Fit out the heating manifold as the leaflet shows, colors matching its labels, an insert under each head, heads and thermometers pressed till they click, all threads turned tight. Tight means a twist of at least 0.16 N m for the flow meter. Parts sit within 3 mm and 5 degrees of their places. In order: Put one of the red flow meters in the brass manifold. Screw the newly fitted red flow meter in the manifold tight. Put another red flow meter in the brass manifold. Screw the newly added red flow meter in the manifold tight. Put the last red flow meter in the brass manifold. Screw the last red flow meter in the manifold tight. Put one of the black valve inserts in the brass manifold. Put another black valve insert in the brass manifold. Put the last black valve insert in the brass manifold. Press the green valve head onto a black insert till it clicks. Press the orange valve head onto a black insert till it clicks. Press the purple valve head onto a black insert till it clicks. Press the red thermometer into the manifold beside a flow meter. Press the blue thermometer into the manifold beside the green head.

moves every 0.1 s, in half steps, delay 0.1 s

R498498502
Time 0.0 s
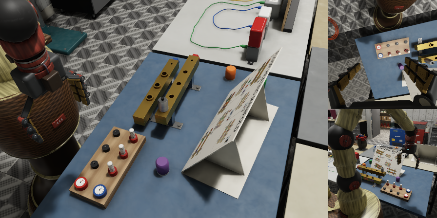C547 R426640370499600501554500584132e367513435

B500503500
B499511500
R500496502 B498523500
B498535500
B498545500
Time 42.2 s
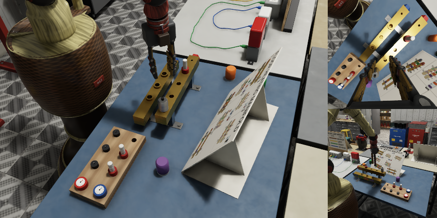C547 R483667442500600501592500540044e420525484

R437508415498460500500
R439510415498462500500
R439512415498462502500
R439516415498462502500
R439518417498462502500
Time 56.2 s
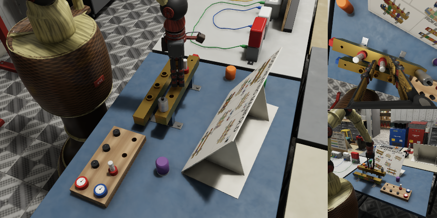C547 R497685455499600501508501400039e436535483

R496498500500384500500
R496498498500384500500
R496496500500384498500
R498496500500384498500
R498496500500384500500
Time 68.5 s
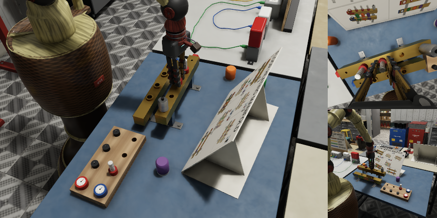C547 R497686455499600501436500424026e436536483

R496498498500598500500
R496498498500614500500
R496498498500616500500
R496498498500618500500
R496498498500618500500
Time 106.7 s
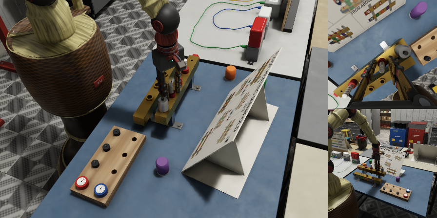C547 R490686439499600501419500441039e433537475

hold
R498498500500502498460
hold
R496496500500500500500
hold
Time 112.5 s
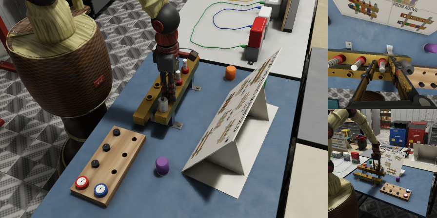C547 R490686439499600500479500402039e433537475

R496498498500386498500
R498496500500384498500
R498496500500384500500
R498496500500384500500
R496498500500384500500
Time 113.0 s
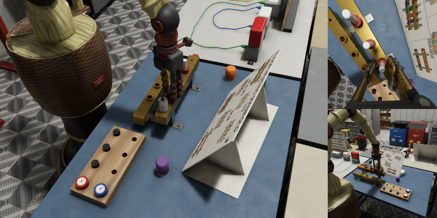C547 R490686439499600500571501430039e433537475

R496496500500384500500
R496496500500384500500
R498496500500384500500
R498498500500384500500
R498498500500384500500
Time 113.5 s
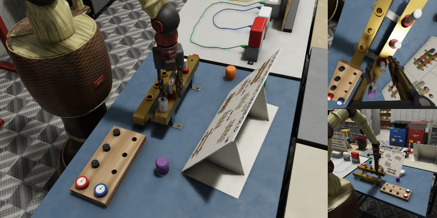C547 R490686439499600501597501525039e433537475

R498498500500384498500
R496496500500384498500
R496496500500384500500
R496496498500384500500
R498498498500384500500
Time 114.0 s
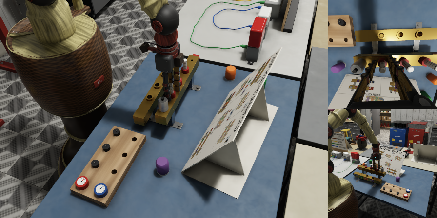C547 R490686439499600501528499596039e433537475

R498498500500384500500
R498496500500384498500
R498496500500384498500
R496496500500384498500
R498498500498384500500
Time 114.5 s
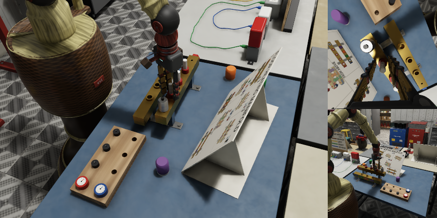C547 R490687439499600501432499574039e433537475

R498496500498384500500
R498496500500384500500
R498496500500384498500
R498498500500384498500
R496498500500384500500
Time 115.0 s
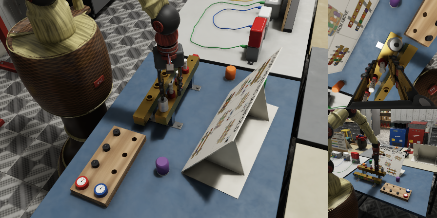C547 R491687439500600501402500480039e433537475

R496496500500406500500
R498496500500448500500
hold
hold
hold
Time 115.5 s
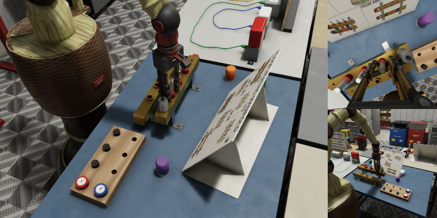C547 R490687439499600501426500432039e433537475

R496496498500500498460
hold
hold
hold
hold
hold
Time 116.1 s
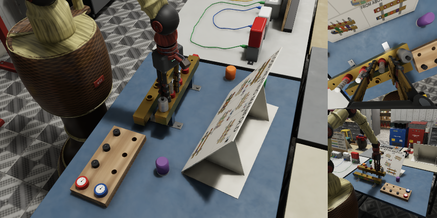C547 R490686439500600501426500432036e433537475

hold
hold
hold
hold
R496496500500520500500
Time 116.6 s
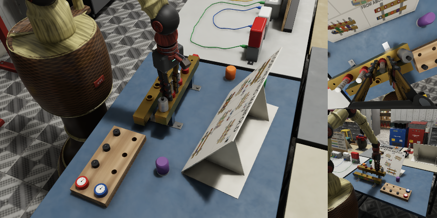C547 R491687439500600501426500432027e433537475

R496498500500562500500
R496498500500596502500
R496498500500610502500
R496498500500612500500
R496498500502612500500
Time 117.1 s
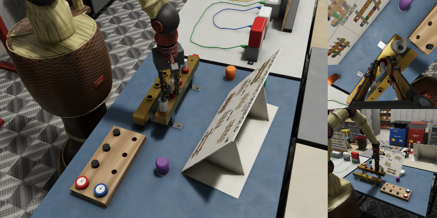C547 R490687439500600500402500483026e433537475

R496498500502610500500
R496498500502610500500
R496498500502612502500
R498498500502612502500
R498498500502612500500
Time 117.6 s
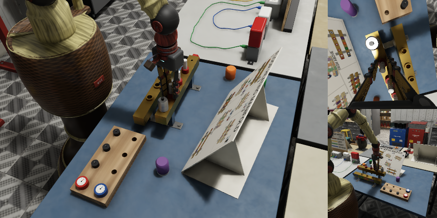C547 R490687439500600500431500573026e433537475

R498498500502612500500
R498498500502612500500
R498498500502612500500
R498498500502612500500
R498498498502610500500
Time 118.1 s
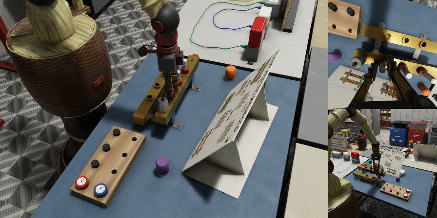C547 R490687439499600500523500597026e433537475

R498498498502610500500
R498498498502612498500
R498498498500612498500
R498498498500612498500
R498498498500600498500
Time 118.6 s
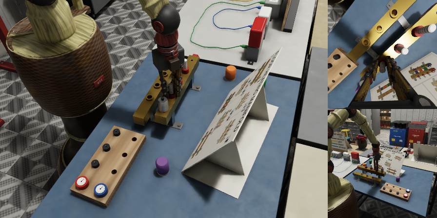C547 R490687439499600501594501535026e433537475

R498498498500578500500
R498498498500554500500
R498496498500534498500
R498496498500522498500
hold
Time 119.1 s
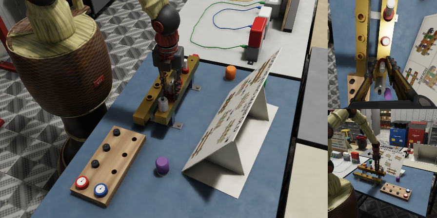C547 R490687439499600501597501474026e433537475

hold
hold
R498496498498500500514
hold
hold
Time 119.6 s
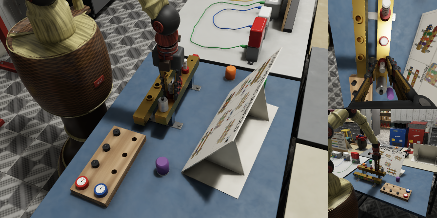C547 R490687439499600501595501470026e433537475

hold
hold
R496498500
R496492500500498500500
R496482500500492500500
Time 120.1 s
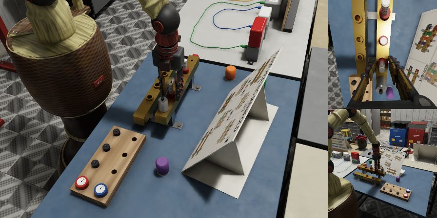C547 R490687439499600500595501470040e433537475

R496464500500484498500
R496444500500472498500
R494428500500464500500
R488422495500460500500
R477428490502460502500
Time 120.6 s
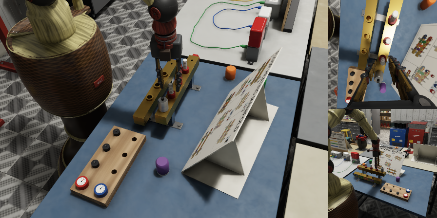C547 R490675439500600500600500491040e428532478

R461442483502460502500
R448462476500460500500
R436488471500460500500
R430510470500460502500
R430524468500460502500
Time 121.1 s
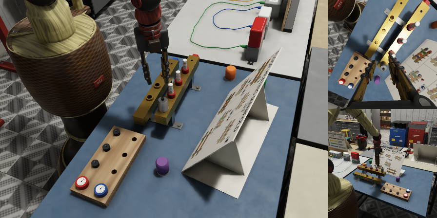C547 R478665434500600501596500526040e417525481

R434528469500458500500
R434528471500458500500
R432530472498460502500
R434532473498460502500
R436534473498460500500
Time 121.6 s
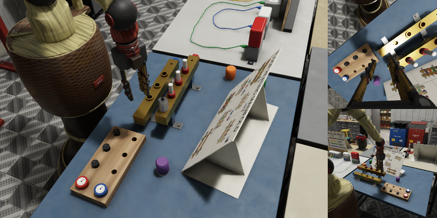C547 R462673426500600501581500559040e413526476

R438538473500460500500
R440540473498458500500
R444544475498458502500
R449548480498460502500
R457550482498464502500
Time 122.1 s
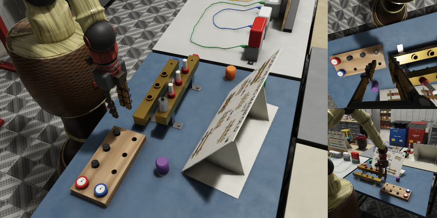C547 R447685419500600501554499584040e410530469

R465552487500474500500
R475554490500486500500
R485548493
R490536499
R496520502
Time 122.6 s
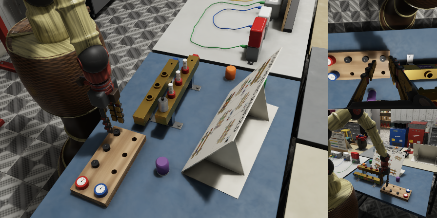C547 R440698416499600502540498592040e412537459

hold
hold
hold
R500498502
hold
hold
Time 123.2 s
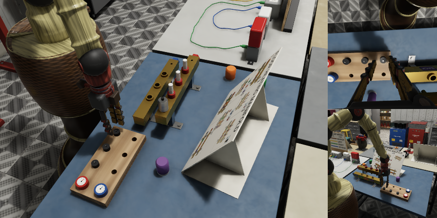C547 R440700416499600501540499592040e412539457

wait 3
R500496504
hold
R500498504
hold
hold
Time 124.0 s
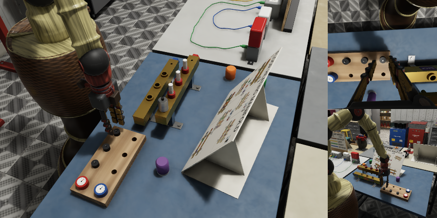C547 R440700416499600501540499592040e413539458

R500506504
R500516506
R500526506
R500526502498500500500
R500518502
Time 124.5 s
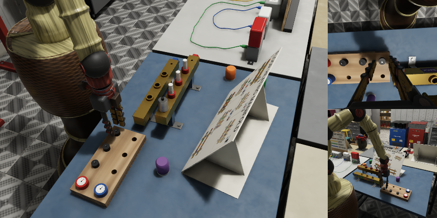C547 R440703417499600501540499592040e414541456

R500510502
hold
R498500502
hold
hold
R500498502
